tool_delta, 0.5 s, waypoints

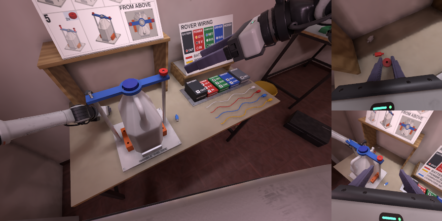R 99 206 361, -62 65 44, 58 0 82, 94. L -354 580 462, -8 74 67, 99 1 11, 30. Base. Head -11 52. Camera 612, 0 78 62, 100 0 0

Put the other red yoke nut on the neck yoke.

R500500500500500500499 L594504338479501522470 B500500500
